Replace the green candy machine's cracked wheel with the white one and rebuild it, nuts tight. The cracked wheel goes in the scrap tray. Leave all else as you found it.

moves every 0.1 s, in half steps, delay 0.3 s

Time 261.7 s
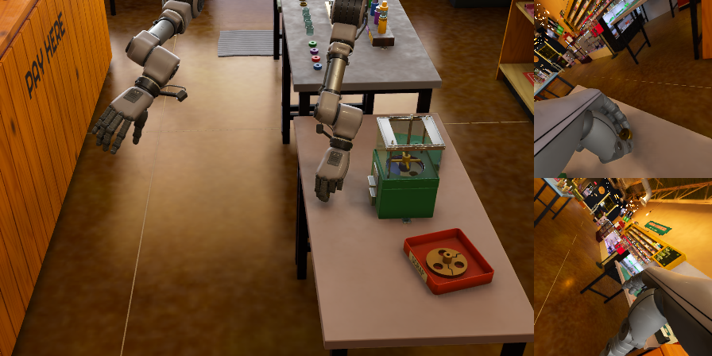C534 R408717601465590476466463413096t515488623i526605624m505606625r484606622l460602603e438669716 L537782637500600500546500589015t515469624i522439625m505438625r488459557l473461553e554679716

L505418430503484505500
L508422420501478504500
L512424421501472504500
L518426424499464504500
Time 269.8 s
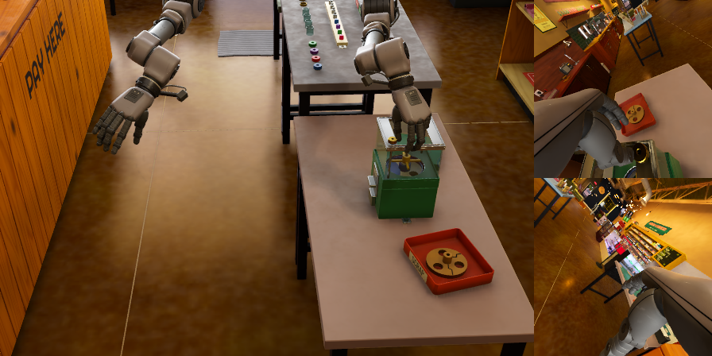C534 R408717601465590476466463413096t515488623i526605624m505606625r484606622l460602603e438669716 L582724612500600500456500590036t509481624i523429625m505429625r489460566l473463559e575679716

L477502529t505505502
L498504536t503505501
L515502531t500506501
L528500516t497505501
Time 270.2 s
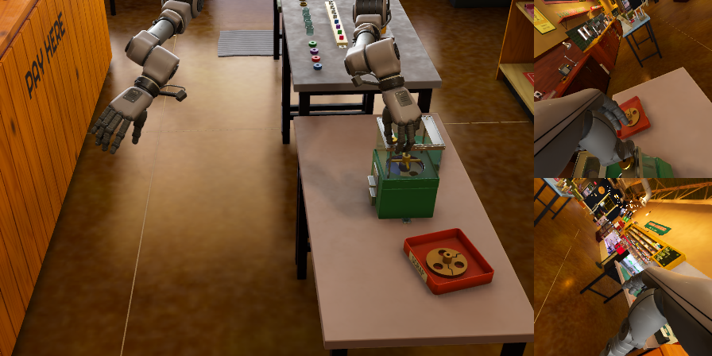C534 R407717601464590476466463413096t515488623i526605624m505606625r484606622l460602603e438669716 L575724611500600500456500590028t517472623i523429625m505429625r489460566l473463559e570679715

L536500504
L531500485t495499500
L521500471
L502496464t498494499
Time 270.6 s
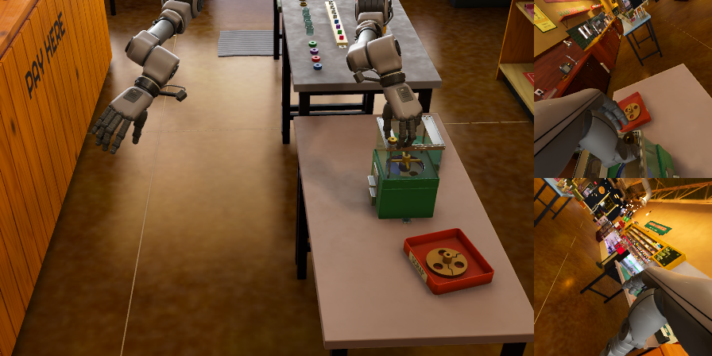C534 R408717601464590476466463413096t515488623i526605624m505606625r484606622l460602603e437669716 L579724617499600500455500590037t519481625i523429625m505429625r489460566l473463559e572680720

L485496465t502493499
L469498475t504493499
L461498490t508494500
L458498508t510498500
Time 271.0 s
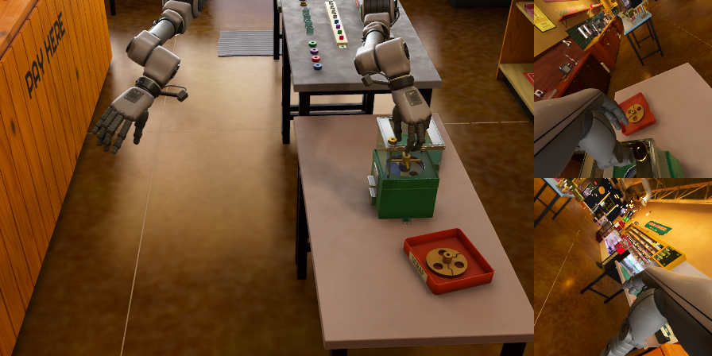C534 R408717601465590476466463413096t515488623i526605624m505606625r484606622l460602603e438669716 L582725612500600500456500590037t510481625i523429625m505429625r489460566l473463559e575679716

L470498526t509506502
L496504536t505507502
L513502532t501507501
L508500524t498506501
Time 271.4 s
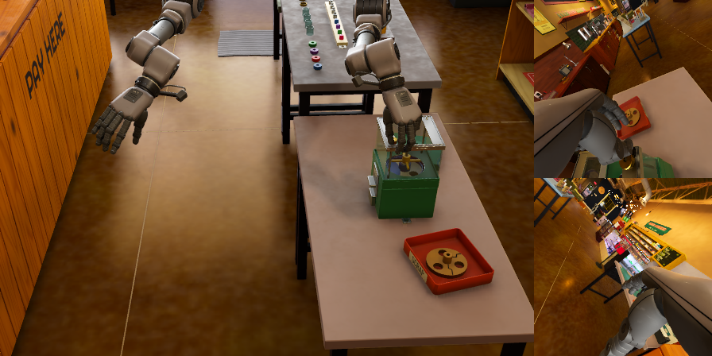C534 R407717601464590476466463413096t515488623i526605624m505606625r484606622l460602603e438669716 L575724611500600500456500590026t516470623i523429625m505429625r489460566l473463559e570679715

L499498518t497503500
L495498509t497501500
Lt497499500
hold
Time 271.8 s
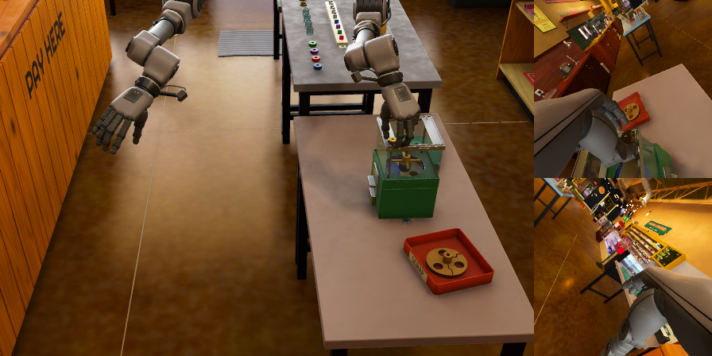C534 R408717601465590476466463413096t515488623i526605624m505606625r484606622l460602603e438669716 L576724618500600500456500590034t518478625i523429625m505429625r489460566l473463559e571680721

hold
hold
L500500500500458500500
L500502498502414500500
L497502495502400500500
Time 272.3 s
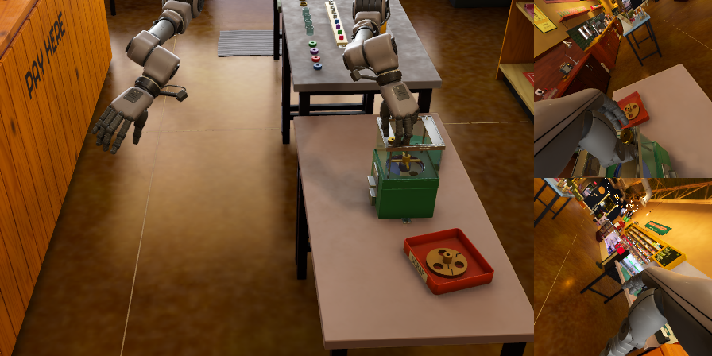C534 R408717601464590476466463413096t515488623i526605624m505606625r484606622l460602603e438669716 L576724619500600500456500590033t515478625i523429625m505429625r489460566l473463559e570680722

L501500496500398498500
L502500500500398498500
L500500500500404498500t500498500i500502500m500501500
L502500502502434498500t500494500i499506500m500505500
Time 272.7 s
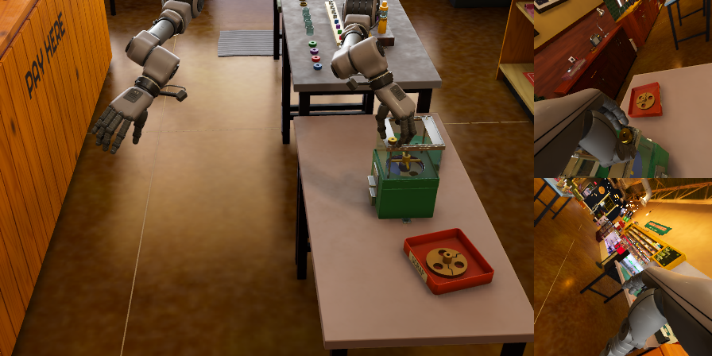C534 R408717601464590476466463413096t515488623i526605624m505606625r484606622l460602603e438669716 L576725618499600500418499557033t515478625i523429625m505429625r489460566l473463559e561679714

L502500502502466498500
L502500502502486500500t500495500i500505500m500505500
Lt500495500i499506500m500505500
L500500498500500500500t500495500i499506500m500505500
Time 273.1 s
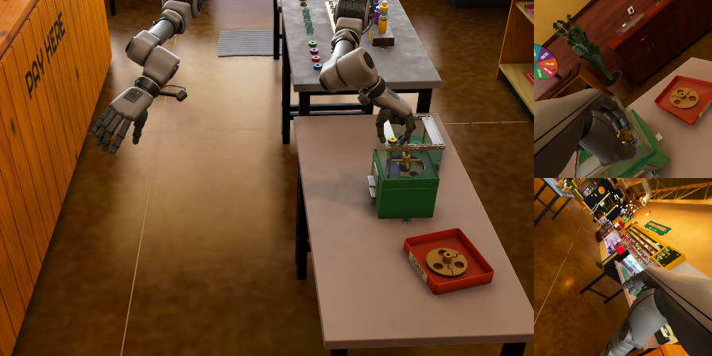C534 R408717601464590476466463413096t515488623i526605624m505606625r484606622l460602603e438669716 L576724618500600499400499495029t515475625i522431625m505431625r489460566l473463559e555674699

Lt500500499i499506500m500505500
Lt500494498i500504499m500502499
L498500500500508500500t502481494i499509497m500507497r500500498l500499498
L498502500500544500500t503470489i499513494m500511494r500500497l500500497
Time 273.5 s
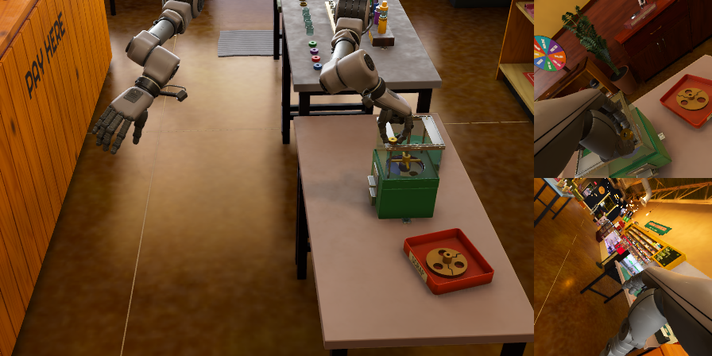C534 R408717601465590476466463413096t515488623i526605624m505606625r484606622l460602603e438669716 L576725618500600500401500489018t515471625i522437626m505437625r489460566l473463559e555673697

L498500500500582502500t504468487i499516494m500513494r500500497
L498500500498598502500t502469487i499517493r500500497l500500498
L499500496498600502500r500500497l500500498
L495500493498606502500m500507497r500500497l500500498
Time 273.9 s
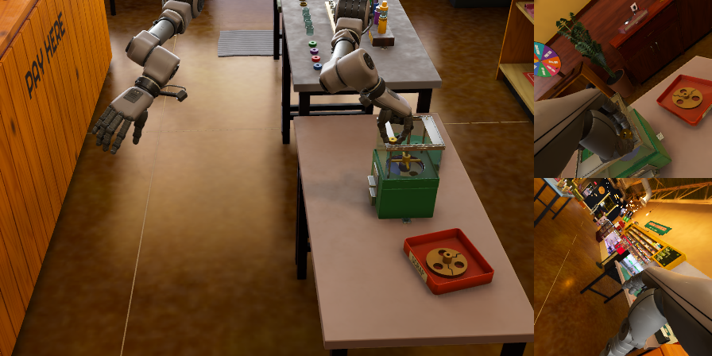C534 R408717601464590476466463413096t515488623i526605624m505606625r484606622l460602603e438669716 L576725618500600501400500503015t516469624i522438626m505438625r489460564l473462557e555675701

L493502493498606502500i499518493m500504498r500499497l500499498
L493502495498602502500
L493502495498602502500m500505498r500499498l500499498
L490500496497602504500
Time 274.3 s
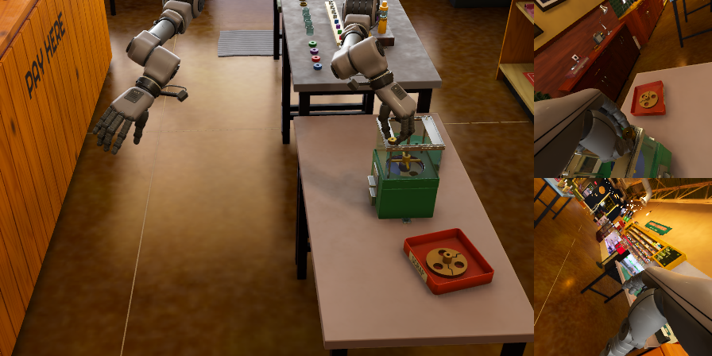C534 R408717601465590476466463413096t515488623i526605624m505606625r484606622l460602603e438669716 L577724619500600501428499570013t514468624i522438625m505443623r489460560l473463555e564680718

L490500498499596504500i498519493r500499498l500499498
L490500498499560504500
L488500498499524504500
Li498522492m500504498r500499500l500499499
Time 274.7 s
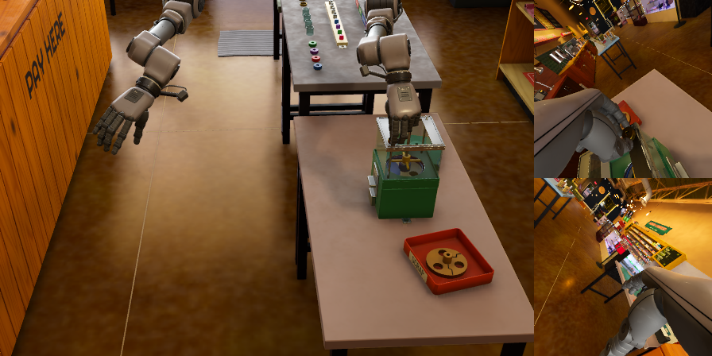C534 R408717601465590476466463413096t515488623i526605624m505606625r484606622l460602603e438669716 L577725619501600500497500600012t514467624i522437626m505443623r488458557l473461552e582679724

hold
L486502500500506502500t501478492i499517495m500503499
L488502500500536502500t500492498i500506499m500501500
L488502500499562504500t499500500i500499500m500499500r500501500l500501501
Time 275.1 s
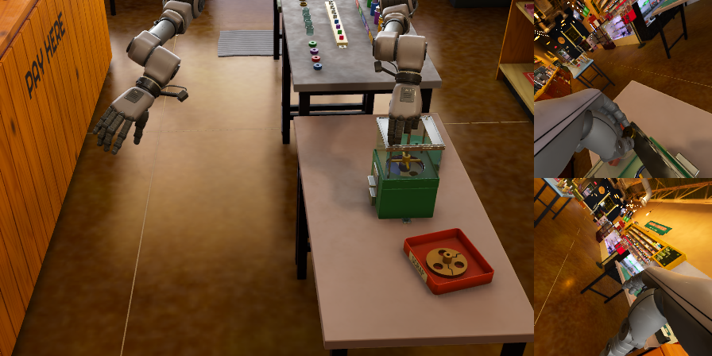C534 R408717601465590476466463413096t515488623i526605624m505606625r484606622l460602603e438669716 L577724619501600500523500597012t516467624i522436626m505444623r488457556l472460551e589677723

L488502502501546504500t499500500
L486502502502518502500t500500499i500500499m500497500
L485502504t500501500i500500499m500496501
L487502504501498504500t500502500i500497500m500493502
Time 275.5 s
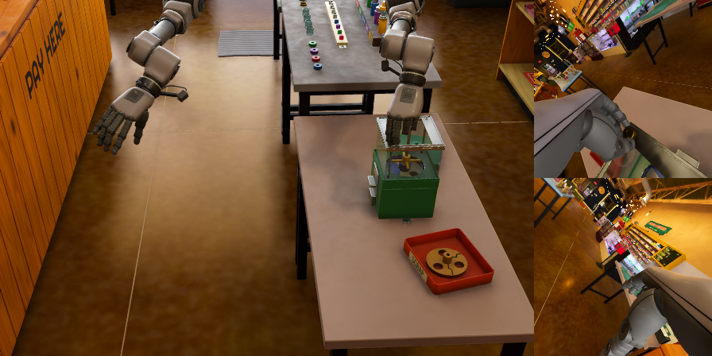C534 R408717601465590476466463413096t515488623i526605624m505606625r484606622l460602603e438669716 L578724619501600499545500589014t517469624i522434627m505446623r488457556l472460551e595675720

L487500504501482504500t500507500i501494500m500486503r500501503l500501502
L485500504502464502500t499507500i501494500m500480503r500501505l500501504
L486500502500454502500i500498500m500478504r500502506l500501505
L496500499500454500500m500492501r500501506l500501505
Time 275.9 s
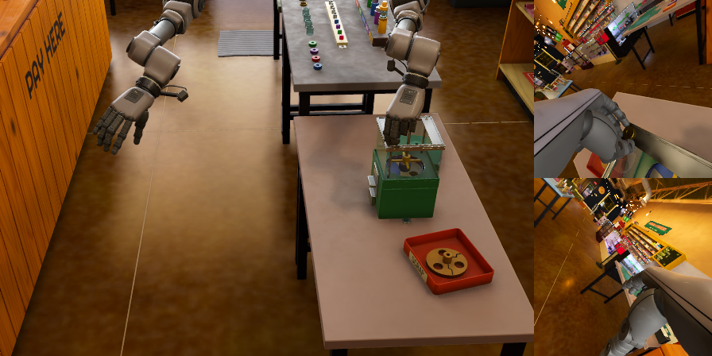C534 R408717601465590476466463413096t515488623i526605624m505606625r484606622l460602603e438669716 L578724618501600500551500586016t516470624i522433626m505446622r488458556l472461551e596674719

L502500498500454500500m500502500l500501504
L500500500500458500500r500500503
L498500502500472500500m500503500
L500500500
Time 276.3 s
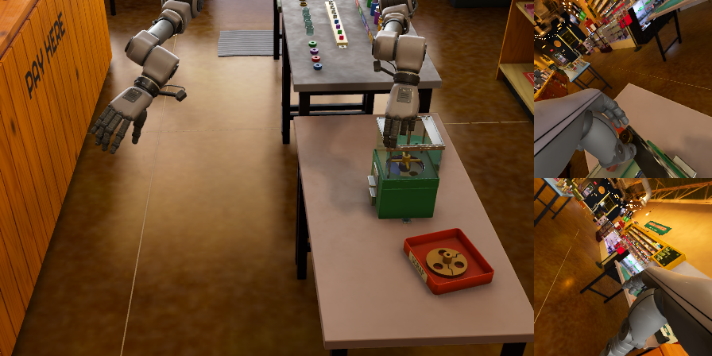C534 R407717601464590476466463413096t515488623i526605624m505606625r484606622l460602603e437669716 L576724619499600500523500597035t515477624i523428626m505424625r489460563l473462557e589677723

hold
hold
L500488500
L500472500t500499500i500502499m500501500
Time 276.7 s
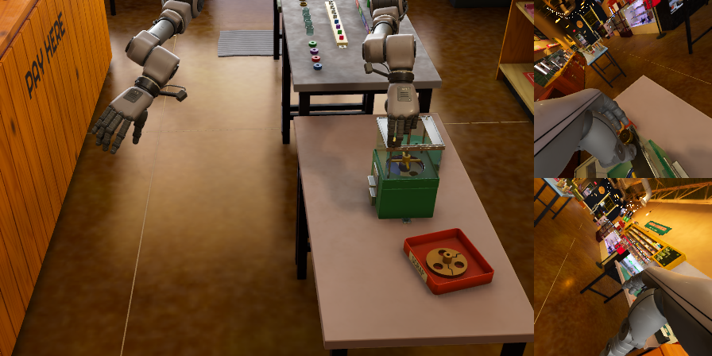C534 R408717601464590476466463413096t515488623i526605624m505606625r484606622l460602603e438669716 L576724619499600500502500600033t515477624i523429626m505429625r489460566l473463559e583679724

L499456504502502502500t500497500i500504499
L494446513503502505500t500490498i499506499m500504499r500500498l500499499
L486448538505496507500t500499500i500500501m500501500r500500501l500500501
L475460567504488511500i500498500r500500501l500500501
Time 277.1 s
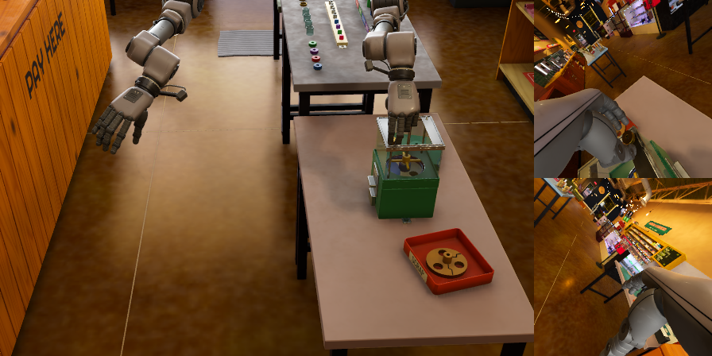C534 R408717601465590476466463413096t515488623i526605624m505606625r484606622l460602603e438669716 L576721619499600500503500600033t515477624i523429626m505429625r489460566l473463559e584678724

L474474587502480510500
L481484598501474506500i500499500
L491494600498468502500
L501502599496466501500
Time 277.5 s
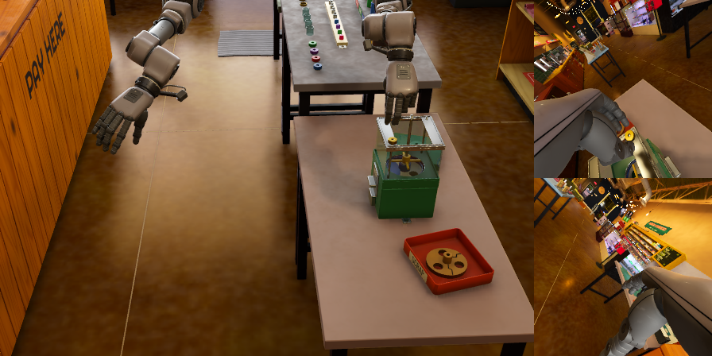C534 R408717601465590476466463413096t515488623i526605624m505606625r484606622l460602603e438669716 L572711627494600502499498600027t515474624i522432626m505431625r489460566l473463560e587678729

L512512591496466499500
L522522578496466497500
L527530563498464498500
L531538551498464498500
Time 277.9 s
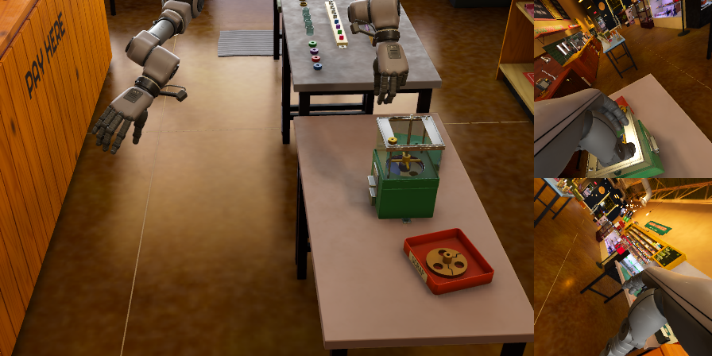C534 R408717601465590476466463413096t515488623i526605624m505606625r484606622l460602603e438669716 L570709648491600499477499597029t515475624i522431626m505431625r489460566l473462560e578678752

L536546542498466498500
L539554536500466498500
L542568527503472496500
L544580517503478496500
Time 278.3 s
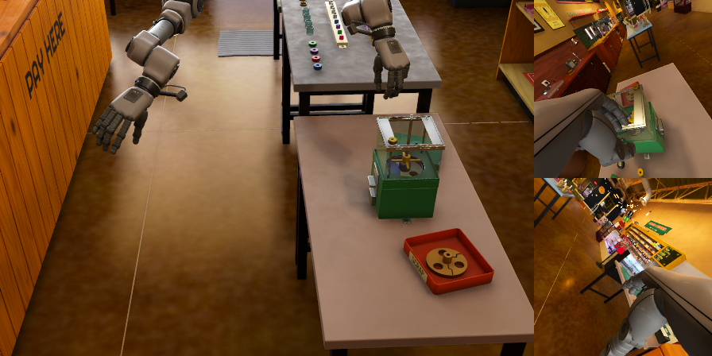C534 R408717601465590476466463413096t515488623i526605624m505606625r484606622l460602603e438669716 L576715663493600494452502588029t515475624i522431626m505431625r489460566l473462560e573673768

L543588511503482496500
L538594506505488497500
L529598498507492497500
L523598495505492497500
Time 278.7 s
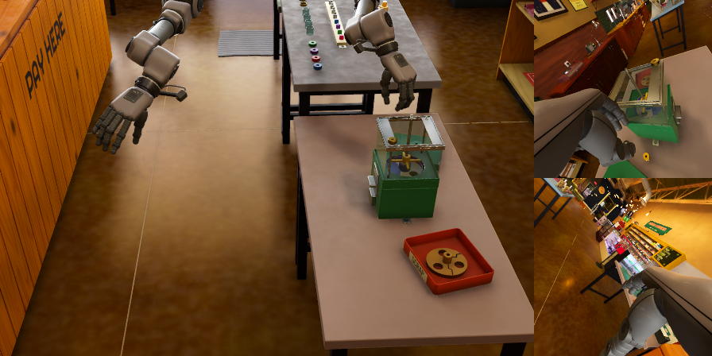C534 R408717601465590476466463413096t515488623i526605624m505606625r484606622l460602603e438669716 L585729669496600494434502575029t515475624i522431626m505431625r489460566l473462560e578670771

L519600495504494499500
L515600494504496499500
L511594494502496498500
L505588497
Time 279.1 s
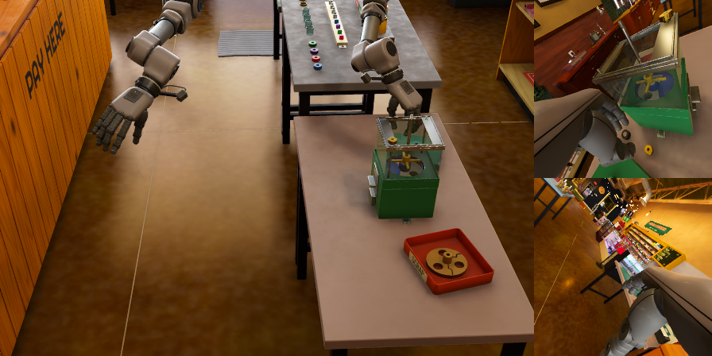C534 R408717601464590476466463413096t515488623i526605624m505606625r484606622l460602603e438669716 L592751669499600497428501570029t515475624i522431626m505431625r489460566l473462560e581673764

L502564500
L502542502502500500500
L500518502
L500504500
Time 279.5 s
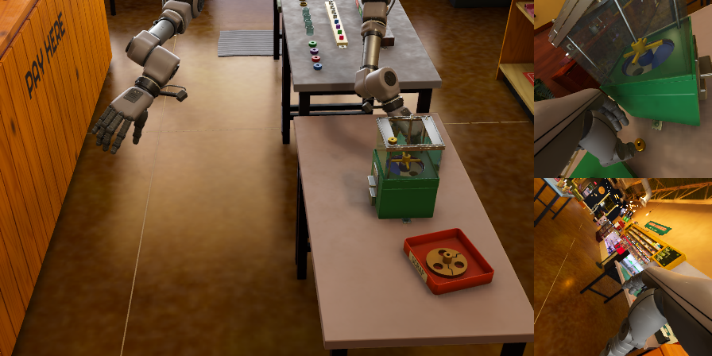C534 R408717601464590476466463413096t515488623i526605624m505606625r484606622l460602603e438669716 L595772668500600499427500568029t515475624i522431626m505431625r489460566l473462560e578678752

hold
hold
hold
hold
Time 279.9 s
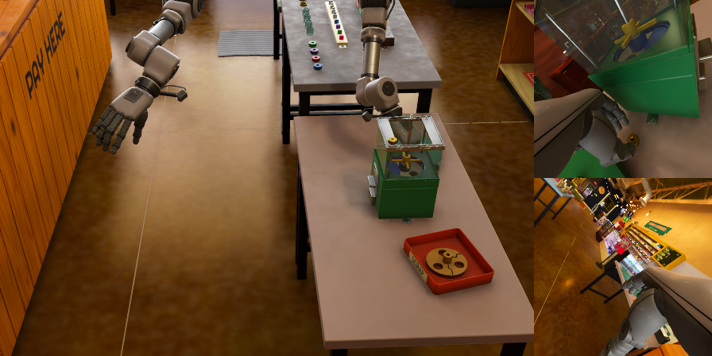C534 R408717601465590476466463413096t515488623i526605624m505606625r484606622l460602603e438669716 L595777668500600500427500568029t515475624i522431626m505431625r489460566l473462560e577679748

hold
L500510500
L498520500
L498524500
L498524500t500499500i500502500m500501500
L500522500t500496500i499506500m500504500
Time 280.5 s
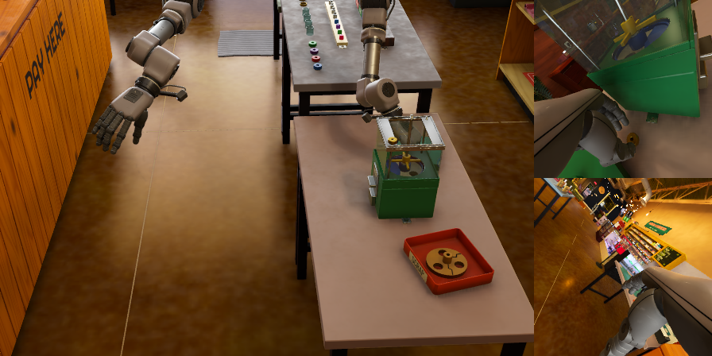C534 R408717601464590476466463413096t515488623i526605624m505606625r484606622l460602603e438669716 L595779668500600500427500568029t515475624i522431626m505431625r489460566l473462560e577679748

L500516500m500505500
L500508500t500496500i499506500m500505500
Lt500496500i499506500m500505500
Li499506500m500505500
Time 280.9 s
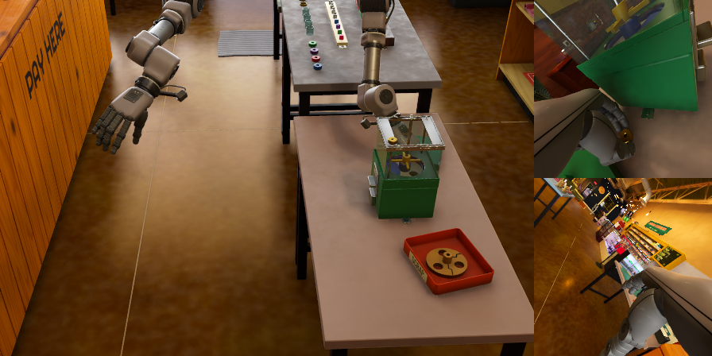C534 R408717601464590476466463413096t515488623i526605624m505606625r484606622l460602603e438669716 L595784668500600500427500568024t515473624i522434626m505433625r489460566l473462560e576679744

Lt500498499i500502499m500501499
Lt501491497i500504498m500502498r500500498l500500498
Lt501485495i500506497m500504497r500500497
Lt501484496i499507498m500506498r500500497l500500497
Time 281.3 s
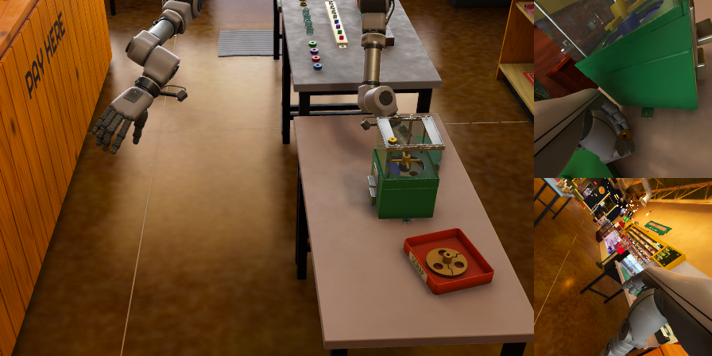C534 R408717601465590476466463413096t515488623i526605624m505606625r484606622l460602603e438669716 L595784668500600500427500568018t515472625i522440626m505438626r489460566l473462560e576680743

Lt501486496i499508497r500500497
Lm500507498r500500497l500500498
Lr500500497l500500498
Lr500500497l500500498
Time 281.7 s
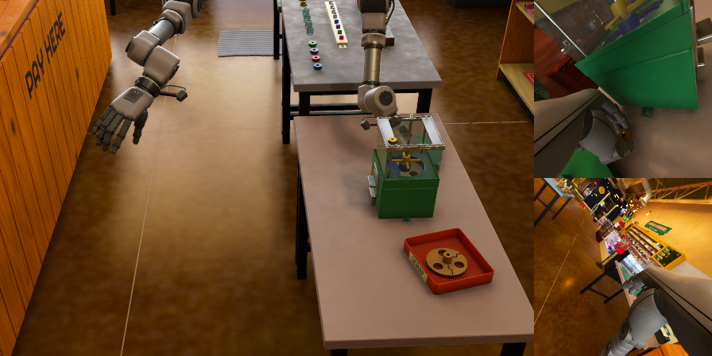C534 R408717601465590476466463413096t515488623i526605624m505606625r484606622l460602603e438669716 L595784668500600500427500568015t515469624i522439625m505437625r489460563l473462557e576680743

hold
L500498500r500499497l500499498
L500488500
L502472500500498500500
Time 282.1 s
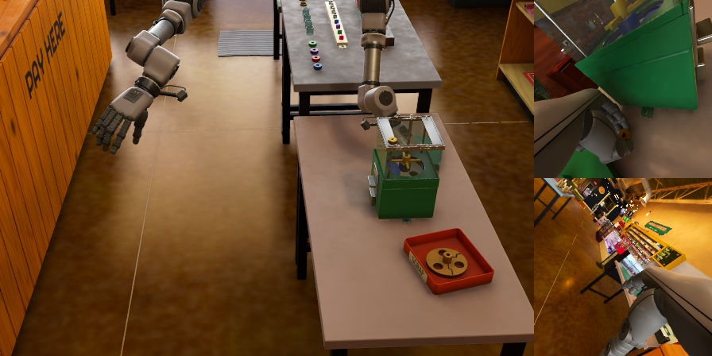C534 R408717601464590476466463413096t515488623i526605624m505606625r484606622l460602603e438669716 L595784668500600500427500568015t515469624i522439625m505437625r489460559l473462555e576680743

L504446499500492500500r500499499l500499498
L506420499500484500500
L510408500500476500500
L516406498500472500500
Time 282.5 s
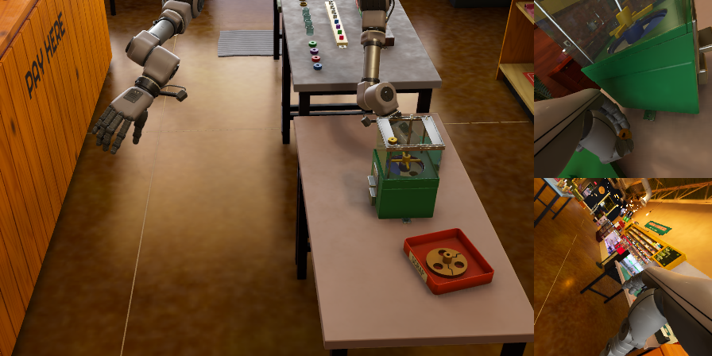C534 R408717601465590476466463413096t515488623i526605624m505606625r484606622l460602603e438669716 L595780668500600500426500567015t515469624i522439625m505437625r488459557l473461553e577679745

L525404496500468500500
L531406495500464498500
L535412493502464498500
L538414490502464500500
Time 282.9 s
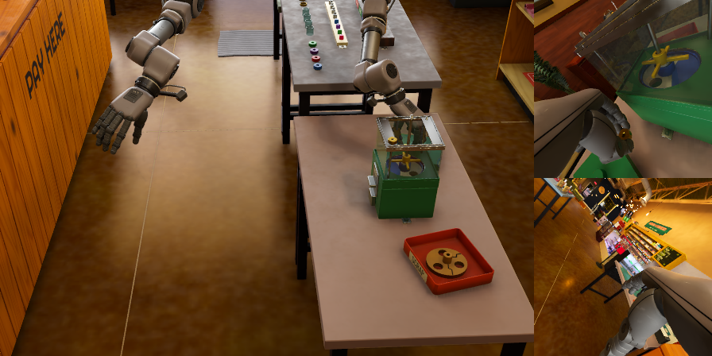C534 R408717601465590476466463413096t515488623i526605624m505606625r484606622l460602603e438669716 L598760668499600500415499552015t515469624i522439625m505438625r488458556l472461551e579677755

L539416484500464500500
L536416477500464498500
L524418463502466498500
L510418447502466498500
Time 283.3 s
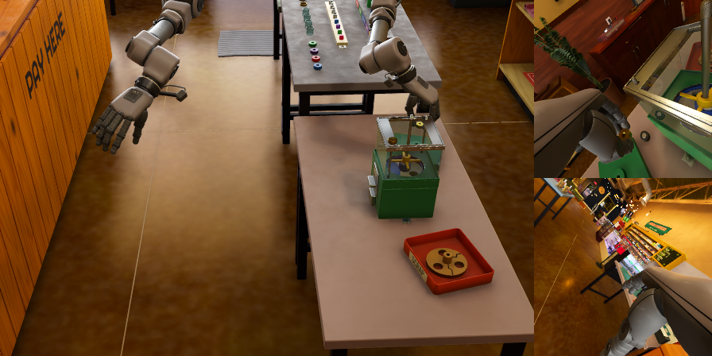C534 R408717601465590476466463413096t515488623i526605624m505606625r484606622l460602603e438669716 L605740666499600500404499528015t515469624i522439625m505438625r488458556l472461551e586675754

L490432436500470498500
L474456435500476500500
L473484451500484500500
L483502469500490498500
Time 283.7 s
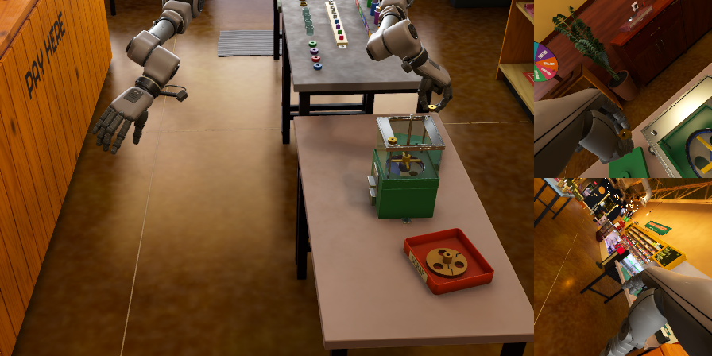C534 R408717601465590476466463413096t515488623i526605624m505606625r484606622l460602603e438669716 L609723658499600500400499503015t515469624i522439625m505438625r488458556l472461551e592676743

L492506489
hold
hold
hold
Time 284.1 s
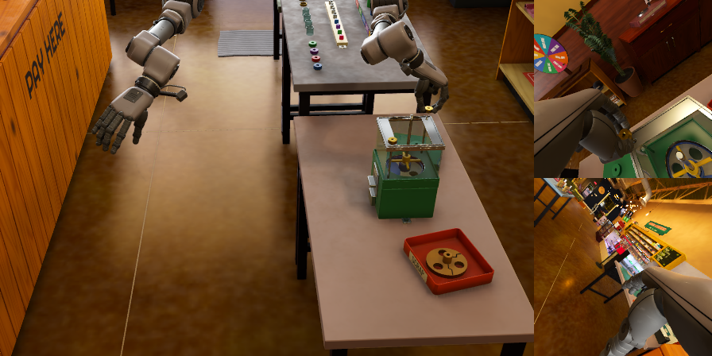C534 R408717601464590476466463413096t515488623i526605624m505606625r484606622l460602603e438669716 L604720649500600500400500492015t515469624i522439625m505438625r488458556l472461551e584679729

hold
L500506498502500500500
L499510496504500499500
L499514496
L500516500t503486496i499508498m500507497r500499499l500499500
L500514502
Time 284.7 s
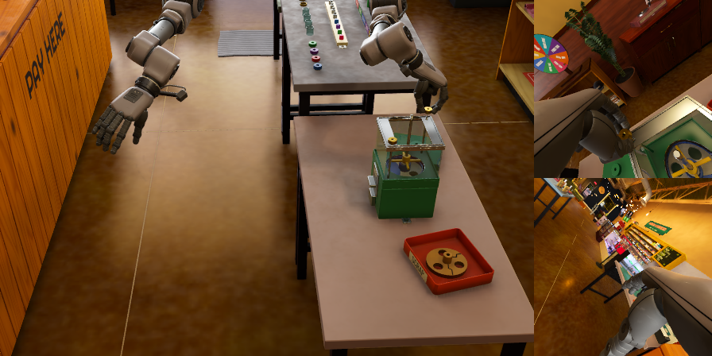C534 R408717601465590476466463413096t515488623i526605624m505606625r484606622l460602603e438669716 L604721649500600501400500492015t515469624i522439625m505438625r488458556l472461551e583679728

L500510500
L500506498
hold
hold
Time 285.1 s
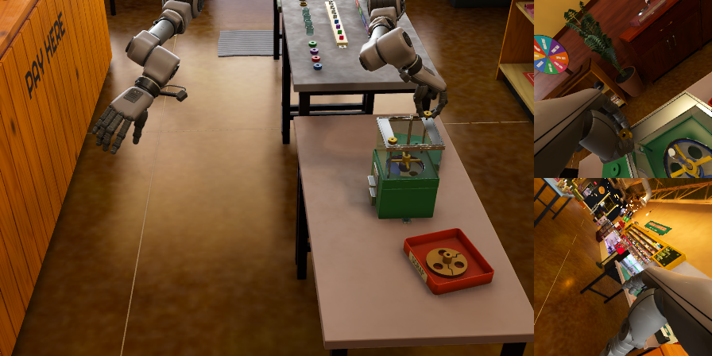C534 R408717601465590476466463413096t515488623i526605624m505606625r484606622l460602603e438669716 L604724648501600502400501492015t516469624i522439626m505438625r488457555l472460551e582679727

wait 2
L500500498500510502500
L500500498498522502500
L498500498498536502500t501486496
L498500498500552500500
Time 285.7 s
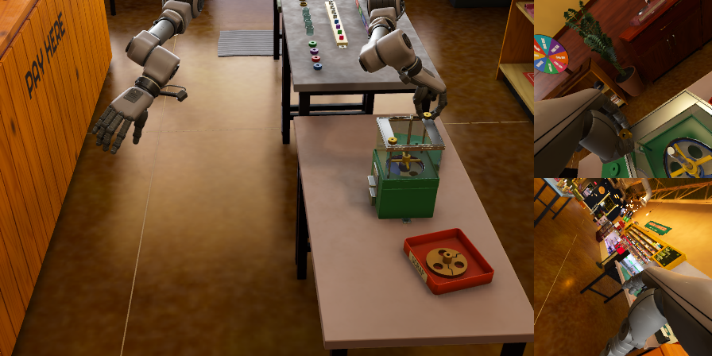C534 R408717601464590476466463413096t515488623i526605624m505606625r484606622l460602603e438669716 L604724648501600502400501492015t516469624i522440626m505438625r488457555l472460551e582679727

L498502500500572500500
L498502500498588500500
L498500500498594502500
L498500502498594502500
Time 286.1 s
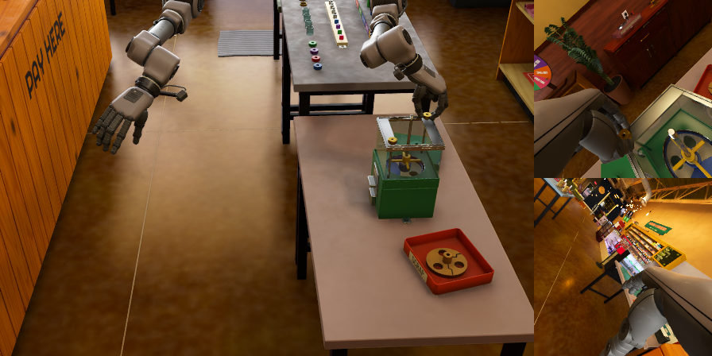C534 R408717601465590476466463413096t515488623i526605624m505606625r484606622l460602603e438669716 L604724648500600502402500519015t516469624i522440625m505438625r488457555l472460551e585679734

L500502502498594502500
L500502502500592502500t501489497i500505498m500505498
L498500500500562502500t500496499i500502499m500501499
L500500500498534502500t499500500i500499500m500499500
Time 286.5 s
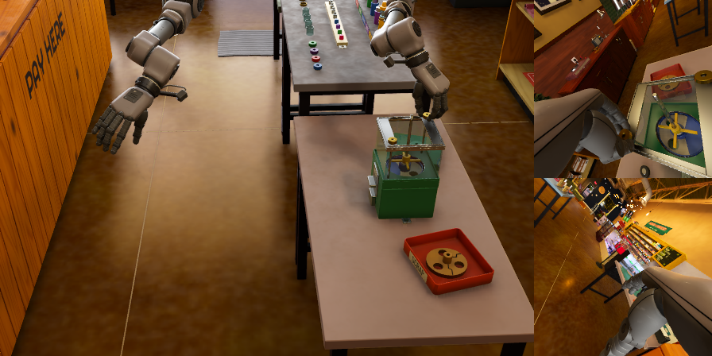C534 R408717601465590476466463413096t515488623i526605624m505606625r484606622l460602603e438669716 L603725648501600501435500576015t515470624i522440625m505438625r488457555l472460551e600672748

Lt500501500
L500502500500502500500i500499500m500499500
Lt500501500i500499500m500499500
Lt500502500i500497500m500497500
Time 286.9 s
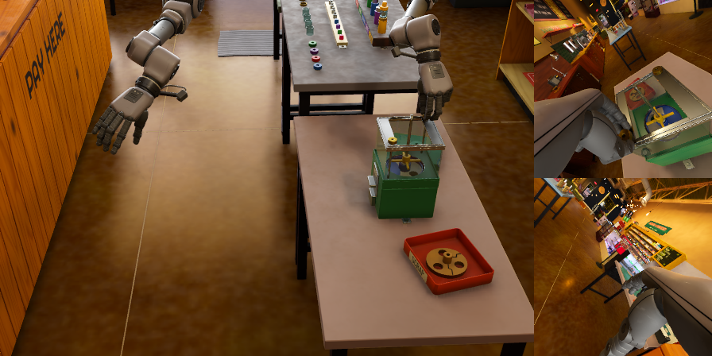C534 R408717601465590476466463413096t515488623i526605624m505606625r484606622l460602603e438669716 L603724649501600500479501598017t515471624i522439625m505437625r488457555l472460551e616661751

Lt500507500i501492500m500493500r500501503l500501502
Lt500506500i501492500r500503506l501502505
Lt500503500r500502508l501502506
hold
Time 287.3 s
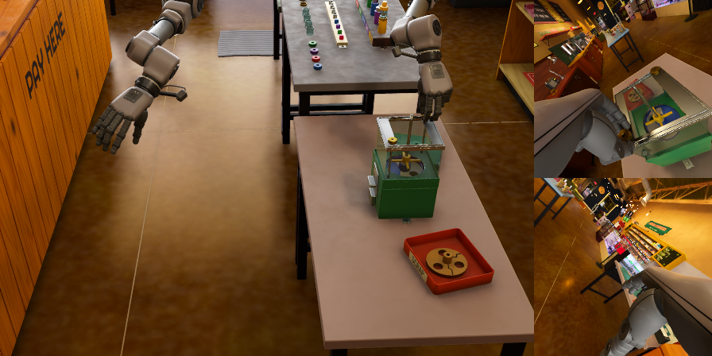C534 R408717601464590476466463413096t515488623i526605624m505606625r484606622l460602603e438669716 L603725649501600500480501598021t515473624i522437625m505435625r488457555l472460551e616661751

Lr500500504l500500503
L505498493500500502500m500500501l500500502
L511496483502500502500r500500502
L523496483
